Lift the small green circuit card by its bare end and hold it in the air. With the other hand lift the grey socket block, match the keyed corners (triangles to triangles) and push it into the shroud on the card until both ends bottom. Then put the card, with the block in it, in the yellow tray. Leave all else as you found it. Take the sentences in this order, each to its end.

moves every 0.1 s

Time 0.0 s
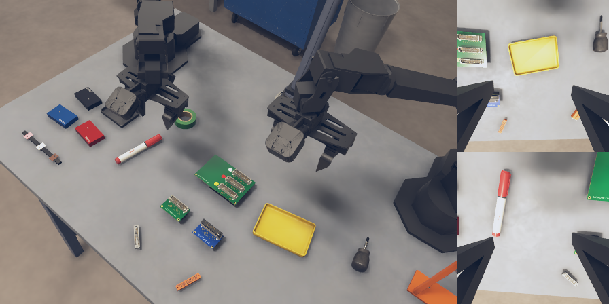C553 R469667392500600501582501443066 L543648358501600500582499443066

R500491499498500500500 L501492500500500502460
R501493496497500500500 L501492501499504505500
R503496491497500501500 L500491504498510508500
R506499484495501503500 L497493509497521515500
R509503476493501504500 L494493515495533523500
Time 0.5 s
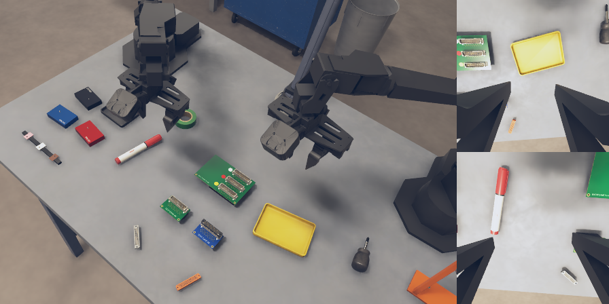C553 R470668390498600500582502442066 L542650360496600499574503433033

R512505470492501505500 L491495520492543530500
R513506466491501506500 L489499523489549533500
R513507464491502506500 L488501524485551534500
R513507463490502506500 L487501526481551535500
R513508463490502506500 L487501527478550536500
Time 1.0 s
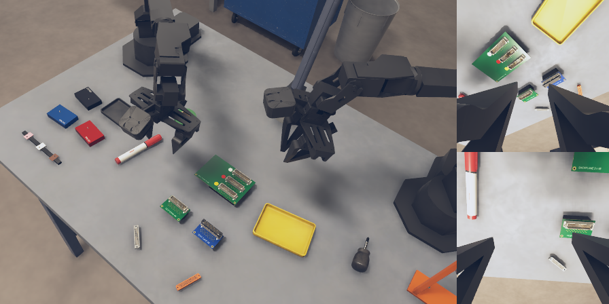C553 R474673379490599492580503440066 L536655368458591499513506401026

R513509463489501506500 L488500528475549537500
R513510464489501505500 L488500529472547537500
R512511465489501505500 L489500530470544538500
R510510470491501504500 L491500527473536534500
R508506476493500503500 L494500521479527527500
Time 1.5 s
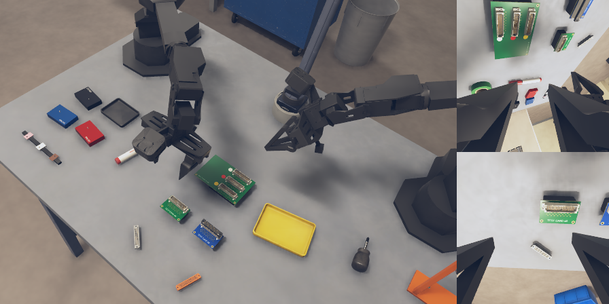C553 R478680367483597482579503439066 L531661378425565507461463415026

R506502482494500502500 L496499516485518520500
R505499485494500501500 L497498512488513515500
R504499487 L497500511489511513500
R504498487495500501500 L497503512489511512500
R505499487495500501500 L496507513488512512500
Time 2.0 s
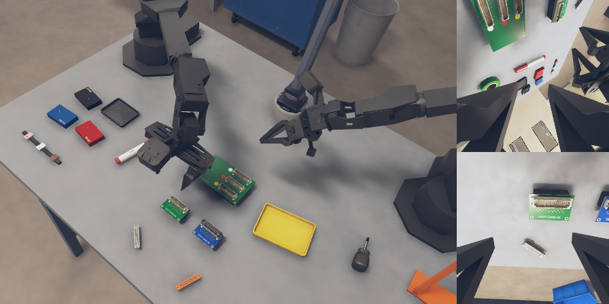C553 R479683363481596479579502438066 L530662382415552511456443431026

R507503484494500501500 L494512518481515518500
R509509480493500502500 L492516524472520526500
R509514477492500502500 L489516523465519534500
R508518477492500502500 L488519522463517538500
R505519481494500501500 L487516524464514538500
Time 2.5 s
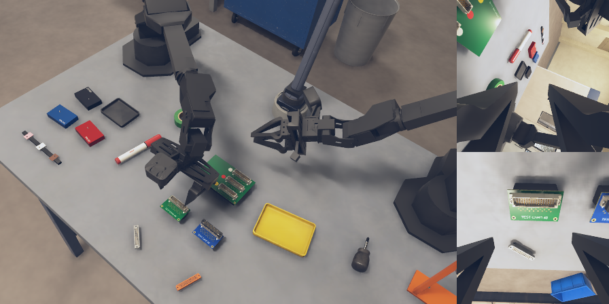C553 R481691357478594474579501438066 L526669390405524518472408473026

R502519487496500501500 L486512525468512535500
R500515491 L487510520477508527500
R500508494 L489509515485505519500
R499503496 L491504510
L493498507497501507500
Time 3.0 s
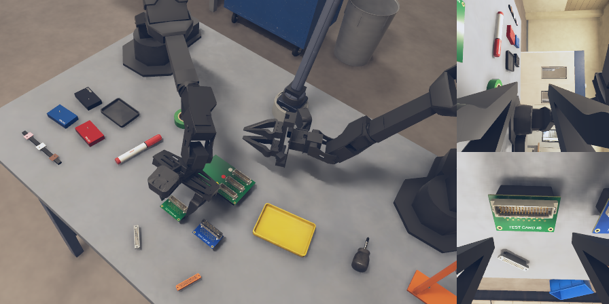C553 R482697355478594473579501438066 L522675396403502522498400500026

hold
hold
L497492504
hold
hold
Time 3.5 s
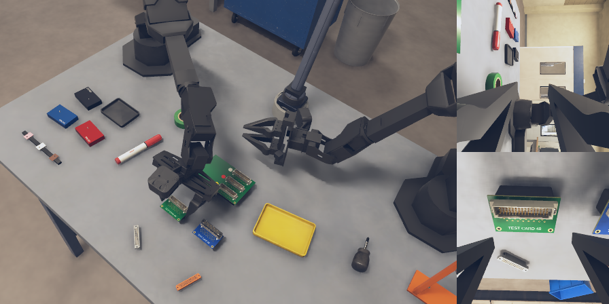C553 R482697355478594472579500438066 L522675396402501522499400501026

hold
R494497500499506501500 L497492503501501503500
R491499501499510502500
R491500501498510502500 L497492502
R494499499
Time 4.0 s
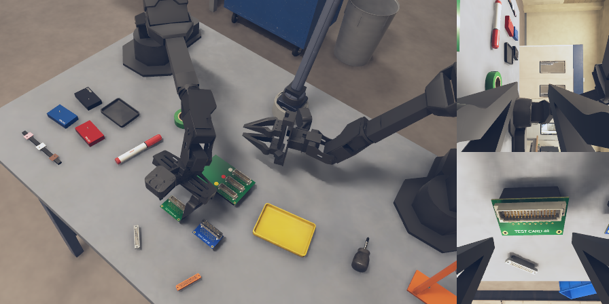C553 R480699356474593474573501432066 L522675396403501523499400501026

R497498497
hold
R499498498498500500500
hold
hold
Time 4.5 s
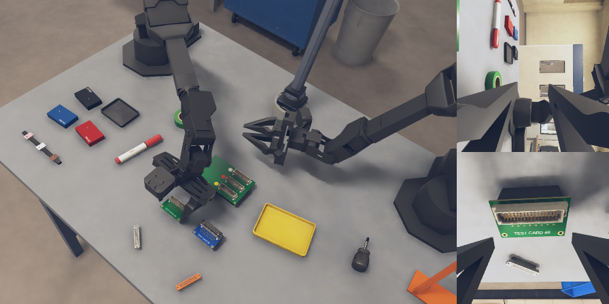C553 R480700355474593474573501431066 L522675397403501523499400501026

hold
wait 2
R499499498499500500500
R499504499
R499508499
R499508499499500501500
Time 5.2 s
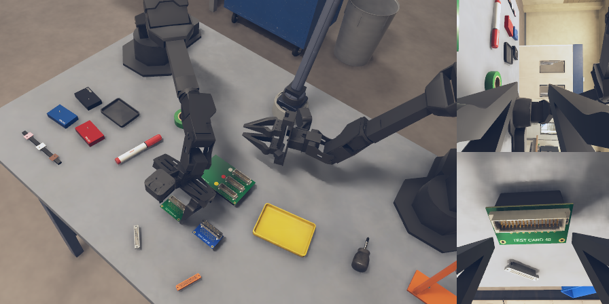C553 R480702355474593474573501432066 L522675397403501523500400501026

R498504499
hold
R500498499499499500500
hold
R500496498
hold
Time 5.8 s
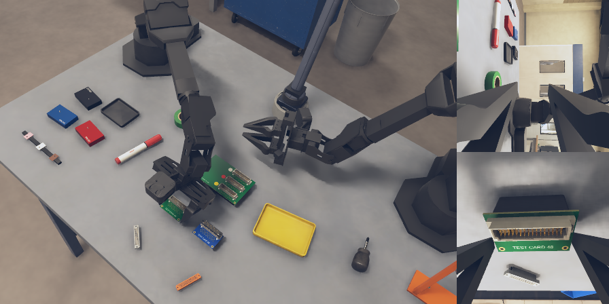C553 R479704355473593474573502432066 L522675397403501523500400501026

R500496499499500500460
R500495498499500500460
R500495498499500500460
R500495498499500500490
R500495498499500500490
R500495498499500500490
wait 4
R502479496497500499500
R503465494495499498500
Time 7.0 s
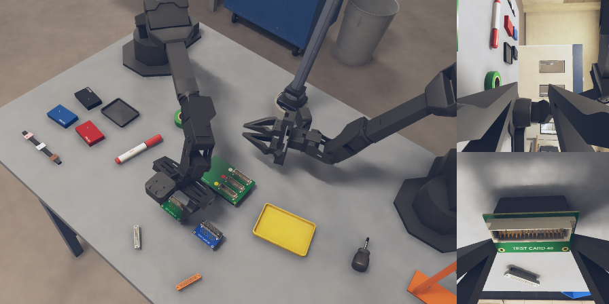C553 R479704356473593475573502432059 L522675397403501523500400501026

R505452495
R507440497494497498500
R510425501495494498500
R514414506496489498500
R519411514499480497500
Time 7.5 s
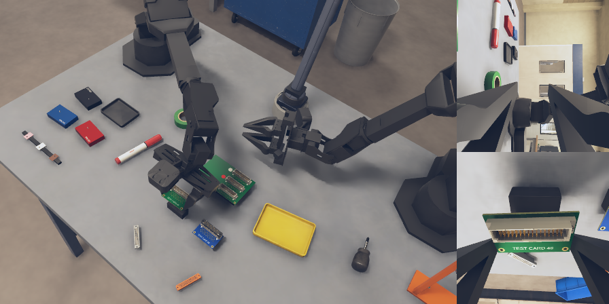C553 R481692358475594476578505438059 L521675397403501523500400501026

R525413523502470496500
R530421530504460495500
R534430535504452494500
R535444540503447493500
R536456542501445492500
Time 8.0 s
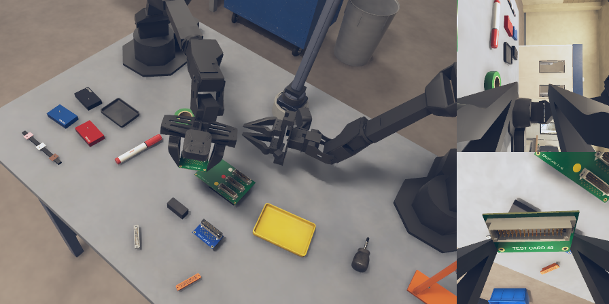C553 R493674369494597478600504492059 L521675397403501523500400501026

R535466544499445491500
R535474545497445490500
R533479547494445489500
R531482549491445489500
R529485550488447488500
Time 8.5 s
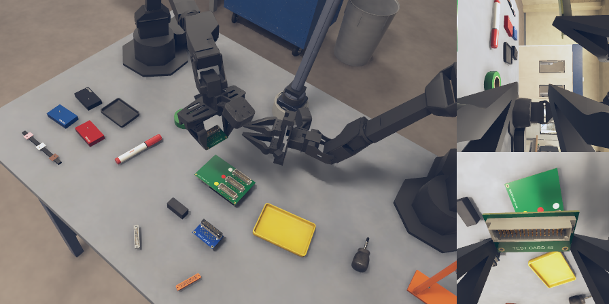C553 R505673386520597484577494563059 L521675397403501523500400501026

R527488550486449488500
R523491545485456488500
R519494539485463489500
R513495528487475491500
R509495518490485494500
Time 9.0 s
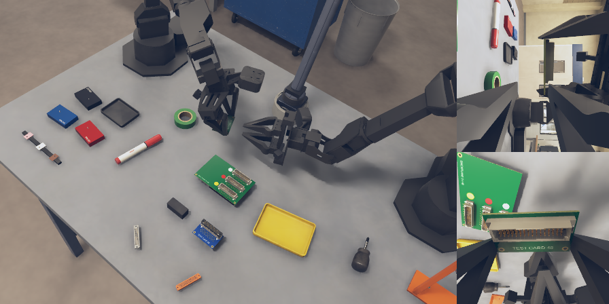C553 R512676401540591488532499595059 L521675397403501523500400501026

R505492510493493496500
hold
hold
hold
hold
L497493502503498503500
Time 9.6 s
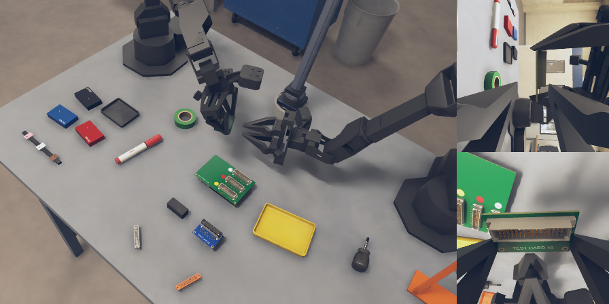C553 R513678403541590488529500596059 L521675397403500523500400501026

L495492504505496504500
L488491506507494504500
L480489507508493505500
L474490506507494504500
L473491503504496503500
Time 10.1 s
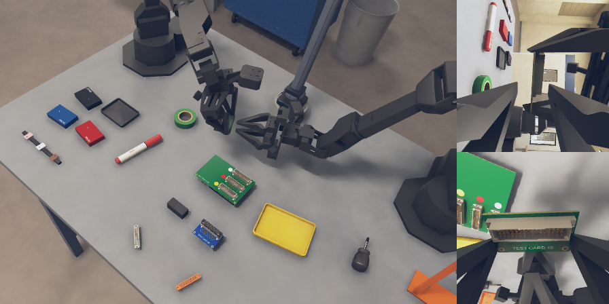C553 R513678403541590488529500596059 L516674398401497516502400494026

L476492502
L482493501
L487492500
hold
L495492500501499502492
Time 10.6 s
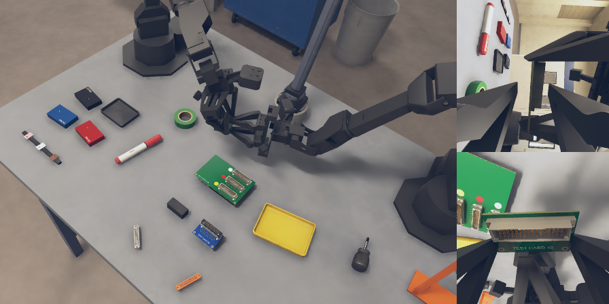C553 R513678403541590488529500596059 L512674399401497515502400493026

hold
hold
hold
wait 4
L494493505500501502500
L492493509
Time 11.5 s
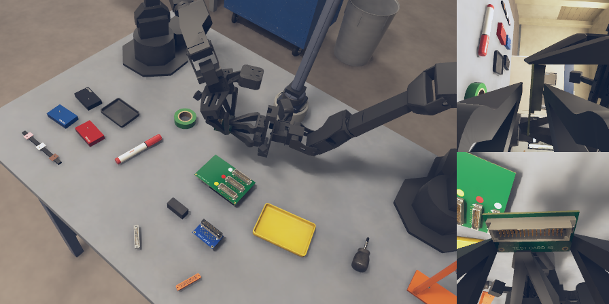C553 R513678403541590488529500596059 L511674398401497514502400493018

L491493510
L491493509
hold
L495492504501500502482
L496492503
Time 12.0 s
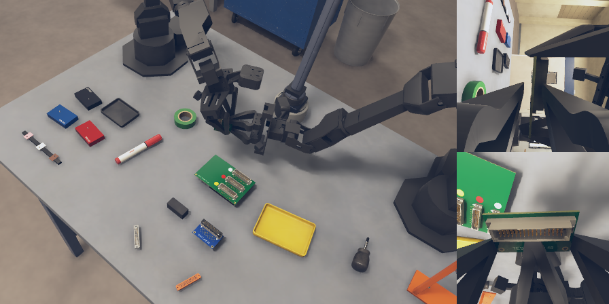C553 R513678403541590488529500596059 L509675400401497515502400493011

hold
hold
hold
hold
R502484500496500498510
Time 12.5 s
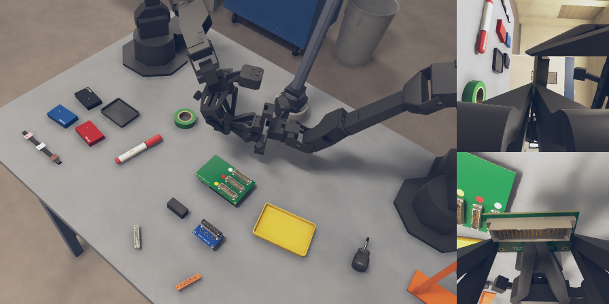C553 R513678403541590488529500596061 L509675400401497515502400493000

hold
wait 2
R499478498
R494469495496502497500
R486462485497506498500
R476458469499514499500
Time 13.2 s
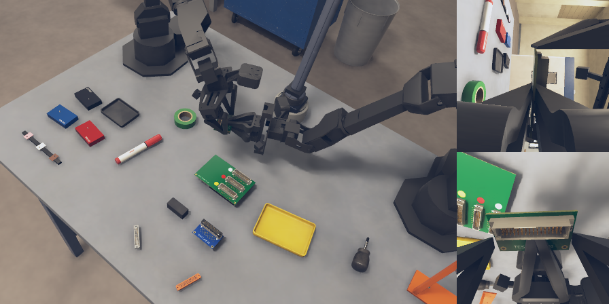C553 R512676403541590488530499595066 L509675400401497515502400493000

R469459453500521500500
R462464437501529500500
R458475431502532501466
R454481428502535501500
R451485427501536500500
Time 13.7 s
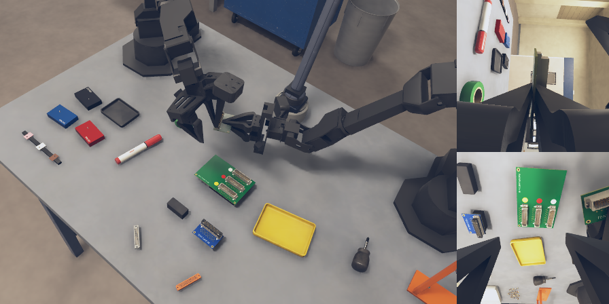C553 R499666382534591478561496579051 L509674400401496514503400493000

R449491427500536500500
R447497429500536499500
R445504431499535499500
R443514435498534498500
R443524440497531498500
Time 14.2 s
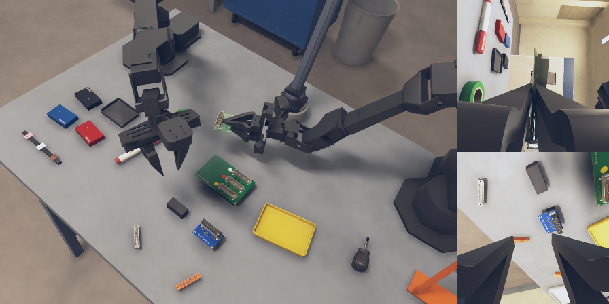C553 R479668356521592467591494541032 L509674400401496514503400493000

R447538450497527498500
R455552461498522499500
R467558472498516500500
R479554479498511500500
R488544486
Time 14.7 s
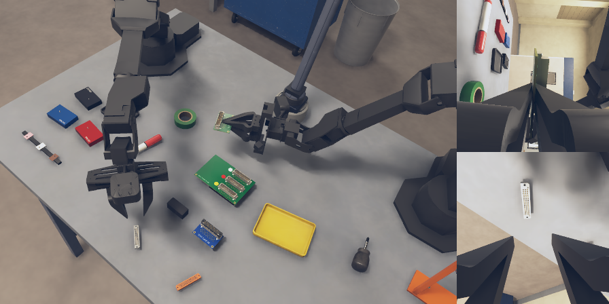C553 R463688342512592462599492514032 L509674400401496514503400493000

R494533492
R497520496
R498508497
hold
hold
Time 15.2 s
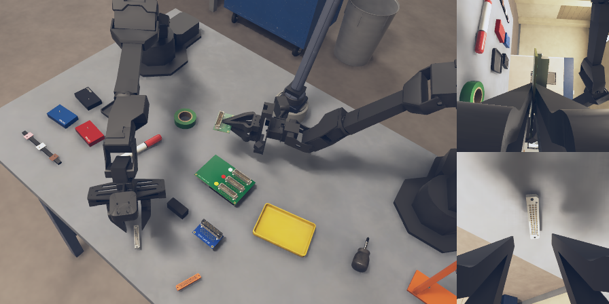C553 R462698341511592462599492512032 L509674400401496514503400493000

hold
hold
R501497498499500499500
R503499497499500498500
R503502497
R503502497
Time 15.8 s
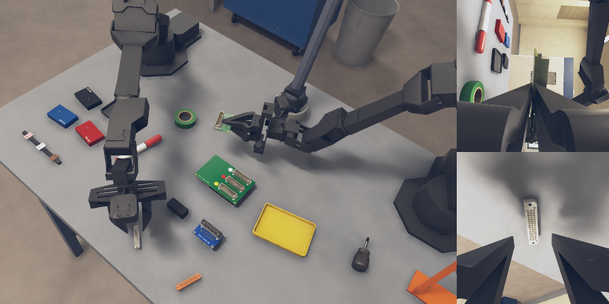C553 R463700341512592463599491511032 L509674400401496514503400493000

R502501497
R501500497499500500500
hold
R501497498
hold
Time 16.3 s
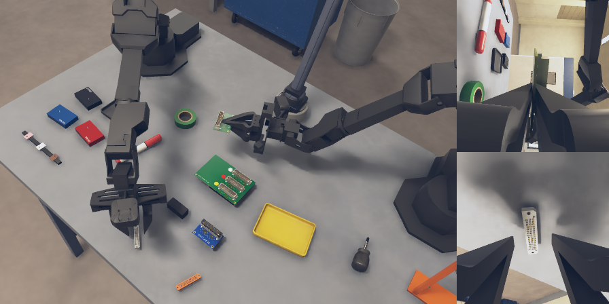C553 R463703341513592463599491511032 L509674401401496514503400493000

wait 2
R501493496
R501496496498499500500
R501498495
R502498495
hold
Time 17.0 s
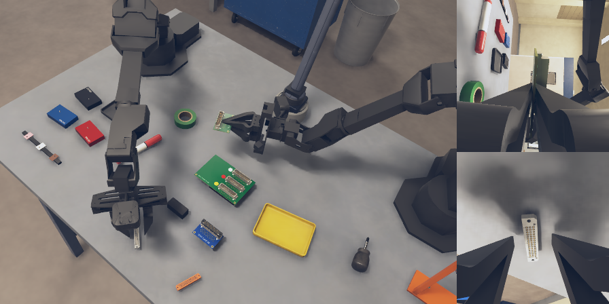C553 R463705341513593465599491512032 L509674401401496514503400493000

hold
hold
R502490494497500500468
hold
hold
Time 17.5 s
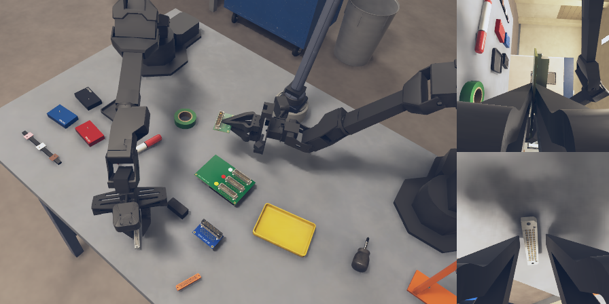C553 R463706341513593465599491512018 L509674401401496514503400493000

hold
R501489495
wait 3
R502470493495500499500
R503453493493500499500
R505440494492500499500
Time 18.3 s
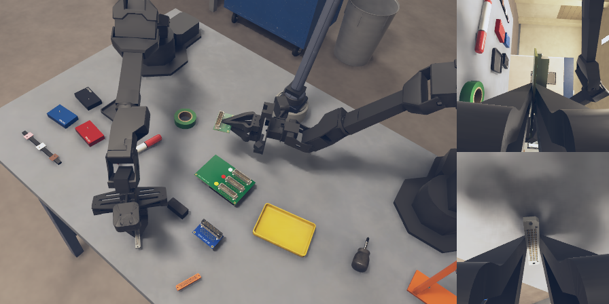C553 R463706341513593465599491512010 L509674401401496514503400493000

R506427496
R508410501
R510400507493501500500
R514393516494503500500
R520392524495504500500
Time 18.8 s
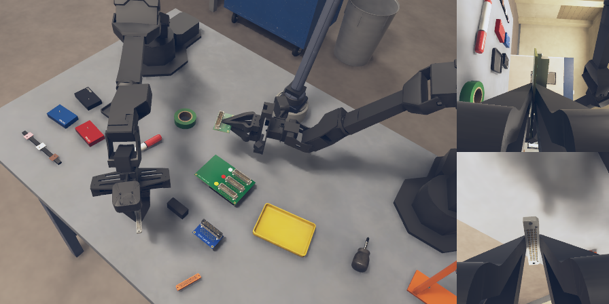C553 R465688344513593465599490510011 L509674401401496514503400493000

R527398535496506500500
R535407544497508501500
R543420554498511501500
R549434561499512501500
R550447565497513501500
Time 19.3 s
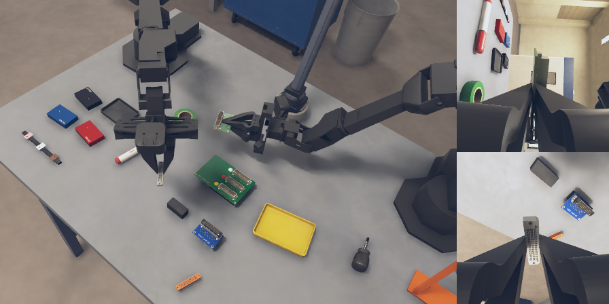C553 R478664359507594466600491497010 L509674401401496514503400493000

R549458567496513501500
R546468570494513501500
R544476572493512501500
R540484574492511501500
R536490574492510501500
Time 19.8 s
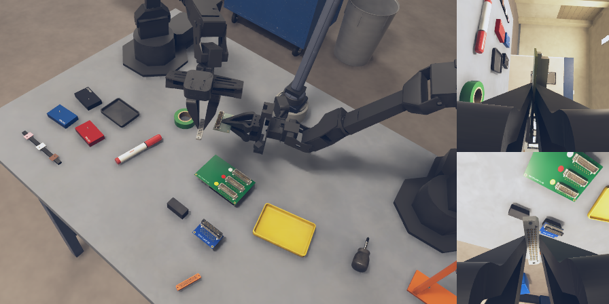C553 R496659385498594465597494478010 L509674401401496514503400493000

R527497566492508500500
R518503555492505499500
R509505537493503499500
R505503522
R502498510
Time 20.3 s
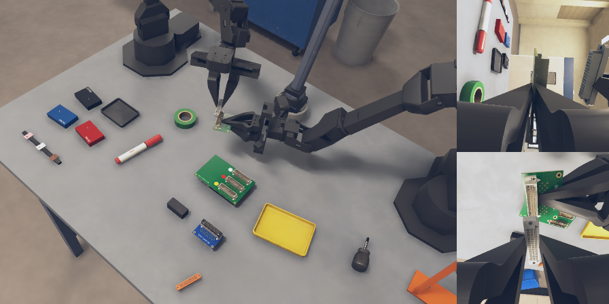C553 R504664404493592461595494470010 L509674401401496514503400493000

hold
hold
hold
hold
R501498502500500499500
R503509503504499500500
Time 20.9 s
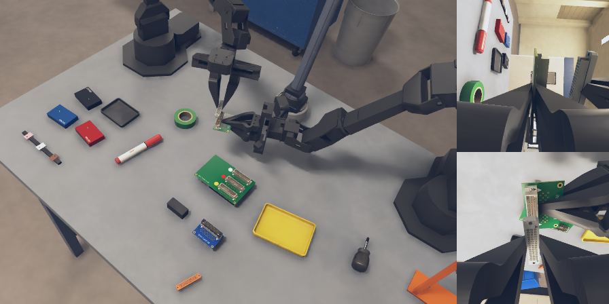C553 R504666405493592461595495470010 L509674401401496514503400493000

R503515503505499501500
R501518502506499502500
R500513501
R499509501
R499504500501500501500
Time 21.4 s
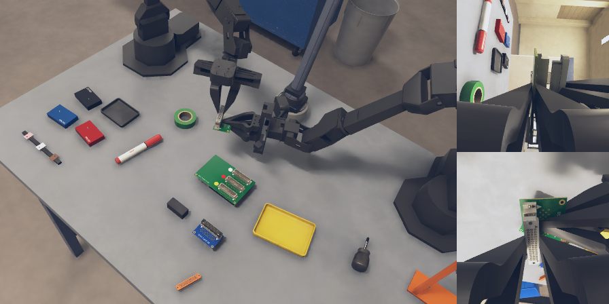C553 R505672405492594466596498471010 L509674401401496514503400493000

hold
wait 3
R500499498499501500500
R501499497498501500500
R501501497497501500500
R501502497496500500500
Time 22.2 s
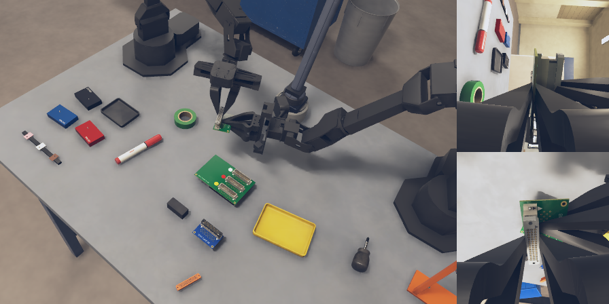C553 R505672405491594466595499470010 L509674401401496514503400493000

hold
R502501499
hold
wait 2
R502499499
R502500499498500499500
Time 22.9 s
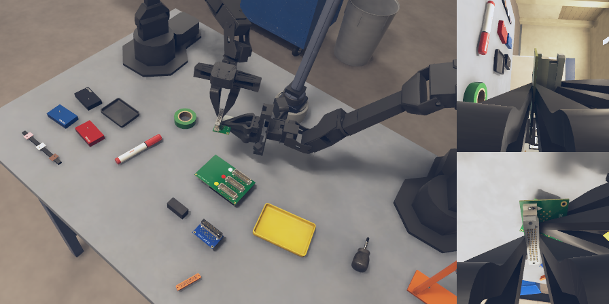C553 R505673405490593464595499470010 L509675400401497514502400493000

R502501499
R502503499
hold
hold
hold
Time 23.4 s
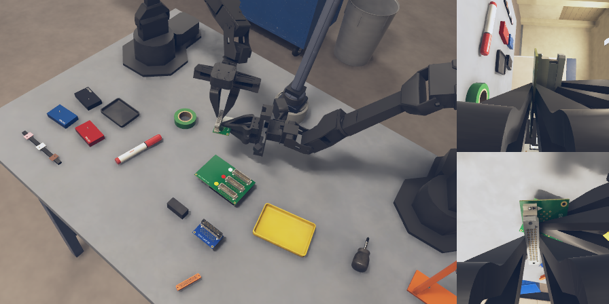C553 R505674405490593463595498470010 L509676400401498514501400493000

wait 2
R502501499498500499500
R502502499
R502503499
R503504500498500499500
hold
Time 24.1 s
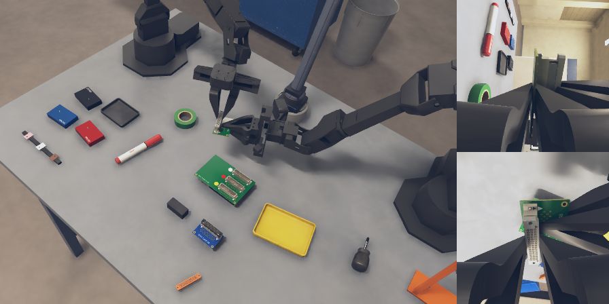C553 R505675404490592462596498471010 L509677400401499514500400494000

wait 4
R503501500
R502501499499500499500
R502502499
hold
R502503500
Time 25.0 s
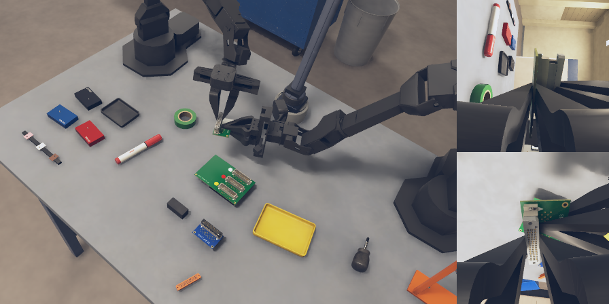C553 R504676404490592461596498471010 L509677399401499513500400494000

R502502500
R502502500
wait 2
R501502499
R500502498
R499502498501501498500
R499502498501501497500
hold
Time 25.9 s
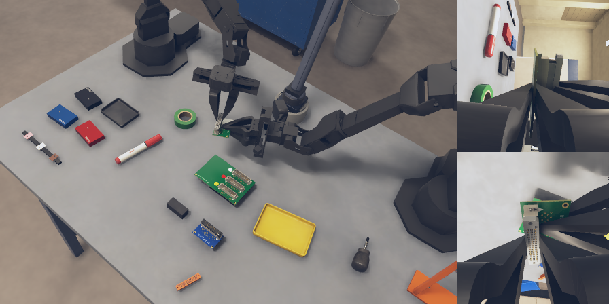C553 R504676404491592462596497471010 L509678399401499513500400494000

R499502498501501498500
hold
hold
R500501499
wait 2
R499488498498500497500
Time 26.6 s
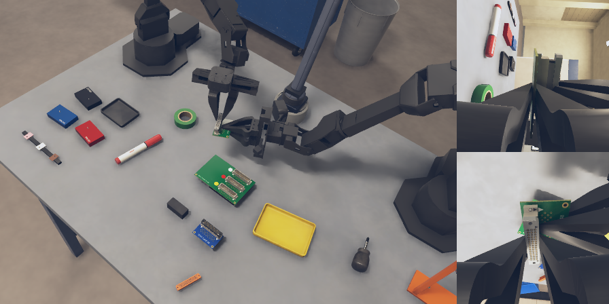C553 R504676404492592462595496470010 L509678399401500513500400494000

R498477497496499495500
R498475497495499495500
R497475496
R497476496
hold
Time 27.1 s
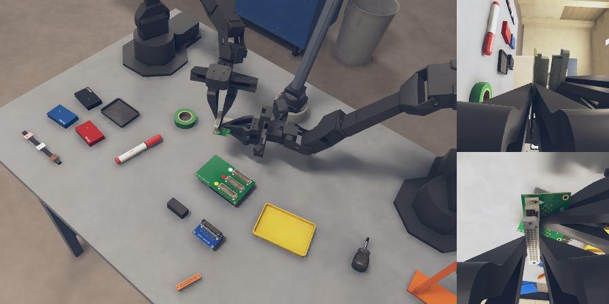C553 R504674404495592462595494471010 L509677400401499514500400493000

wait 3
R502484501497500497500
R503485504498501497500
R504485504
R503484503496501499500
hold
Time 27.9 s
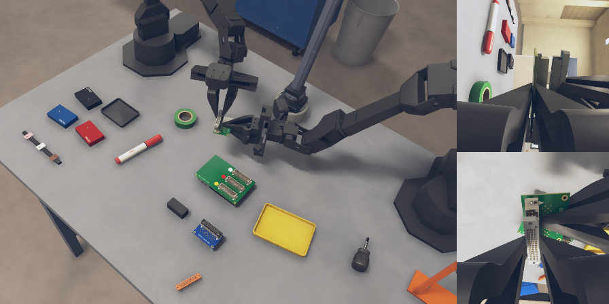C553 R504674405495593463595493470010 L509677400401499514500400493000

hold
hold
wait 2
R500493500498500499500
R500500499500500500500
R500504499501500501500
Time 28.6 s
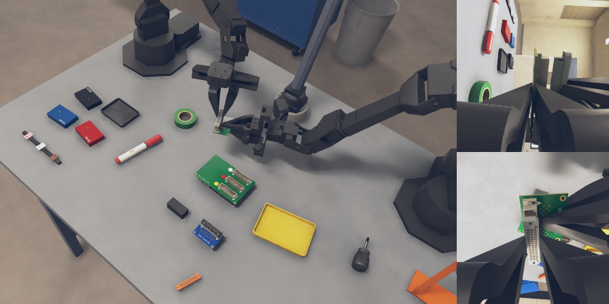C553 R505674405494592462595494470010 L509677401401499514500400493000

R500506499
R500506499501500501500
R500505499501500501500
hold
hold
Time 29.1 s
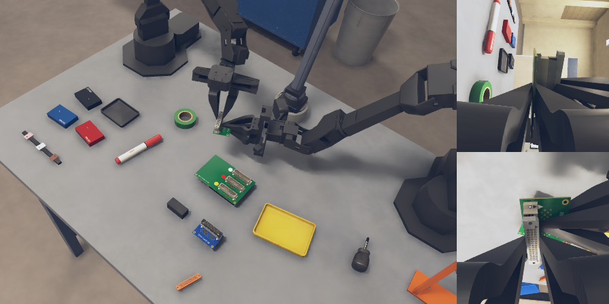C553 R505676405493593463595496470010 L509678401401499514500400493000

R500504500
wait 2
R500504501 L498481498501499505500
R500505503502500501500 L497482494501498505500
R500506504503500500500 L496482491502497505500
R501506505 L496482489502496505500
R501506506 L496482487
L496481488502496505500
R500505504 L497481492502497505500
